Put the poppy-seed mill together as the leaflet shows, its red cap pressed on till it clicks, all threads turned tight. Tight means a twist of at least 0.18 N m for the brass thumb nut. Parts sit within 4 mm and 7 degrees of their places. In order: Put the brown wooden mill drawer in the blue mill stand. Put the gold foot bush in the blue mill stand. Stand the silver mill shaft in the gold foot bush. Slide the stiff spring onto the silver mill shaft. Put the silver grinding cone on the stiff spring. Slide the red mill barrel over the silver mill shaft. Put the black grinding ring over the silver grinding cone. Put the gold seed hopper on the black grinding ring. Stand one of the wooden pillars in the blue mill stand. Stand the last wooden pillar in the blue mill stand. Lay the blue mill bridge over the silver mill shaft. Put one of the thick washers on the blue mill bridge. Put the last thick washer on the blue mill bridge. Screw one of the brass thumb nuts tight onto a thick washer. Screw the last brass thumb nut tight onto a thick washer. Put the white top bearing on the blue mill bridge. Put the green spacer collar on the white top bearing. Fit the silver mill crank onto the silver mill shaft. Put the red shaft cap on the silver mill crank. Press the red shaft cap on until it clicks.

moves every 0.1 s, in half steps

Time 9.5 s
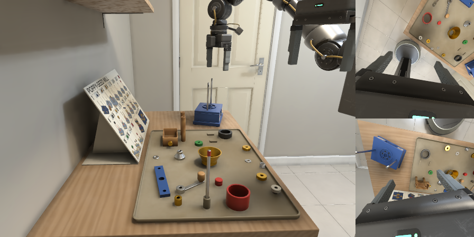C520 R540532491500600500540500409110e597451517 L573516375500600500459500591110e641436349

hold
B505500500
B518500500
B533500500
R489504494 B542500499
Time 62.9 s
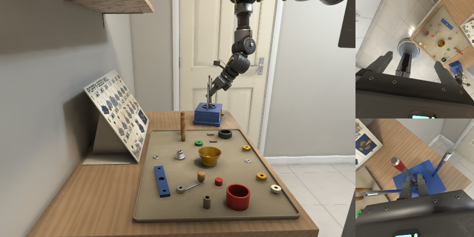C520 R538573532445577533551500586015e572457533 L560463355500600500449500586110e630383337

R502522498
R502508500
hold
R500500500
hold
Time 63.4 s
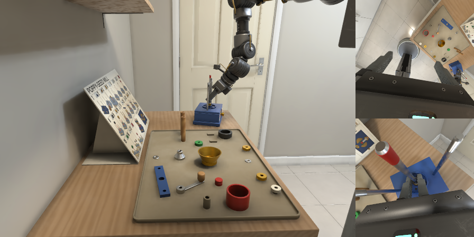C520 R538576532444576533551500586015e571460533 L561463355500600500449500586110e630383337

R500500500500500500510
hold
hold
hold
R502496498
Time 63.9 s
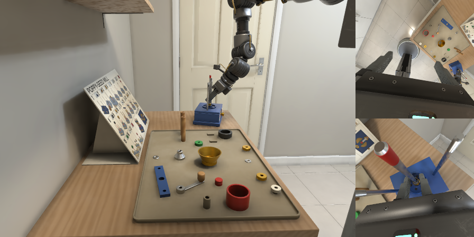C520 R538576532444576533551500586025e571461533 L560463355500600500449500586110e630383337

R513480492
R525462484
R531454472500494500500
R529456458500488500500
R516470436500482500500
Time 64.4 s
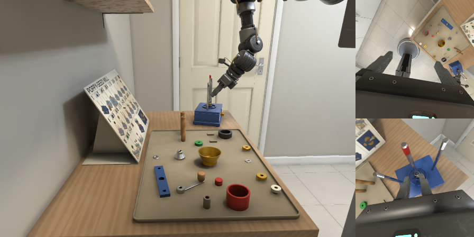C520 R544568526443577530547500588025e573455533 L560463355500600500449500586110e630383337

R497486417500478500503
R477506401500474500500
R464520393498474500504
R458530392498476500500
R457532394500478500500
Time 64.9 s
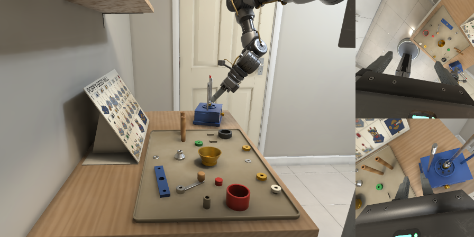C520 R538570501439577517528500596029e570466532 L560463355500600500449500586110e630383337

R456530394500478500500
R456528394500478498503
R456524394500478500500
R456522392500478500500
R456518392498478500500
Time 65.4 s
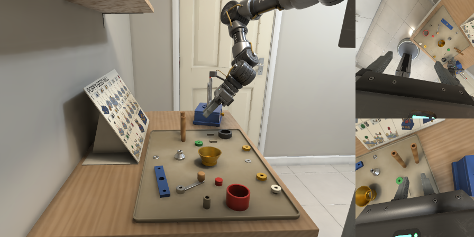C520 R526577473437577506508499600032e563482525 L560463355500600500449500586110e630383337

R456514392498476500500
R456514392500476500500e459540453
R458514392500476500500e456538447
R454518394500474502500
R454524402500474500500
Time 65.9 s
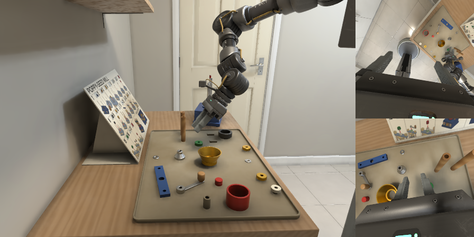C520 R514581445436577491486500599032e553493512 L560463355500600500449500586110e630383337

R459526425500476500500
R469524453498480500500
R483516481
R495504495500496500500
hold
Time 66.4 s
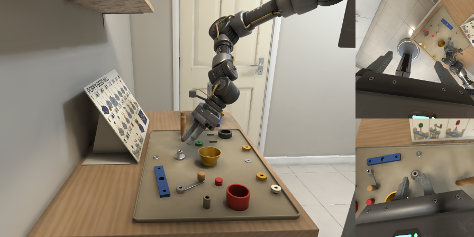C520 R507586433438577482472500596032e549498506 L560463355500600500449500586110e630383337

hold
R488514496
R475530494
R471538492
R473534492
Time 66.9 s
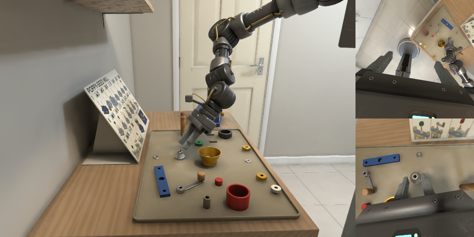C520 R503591432438577482472500596032e548501503 L560463355500600500449500586110e630383337

R481524493
R488514496
hold
hold
hold
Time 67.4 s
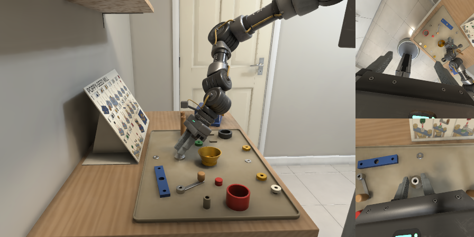C520 R500595431438577482472500596032e547503500 L560463355500600500449500586110e630383337

R500500500500500500476
hold
hold
hold
hold
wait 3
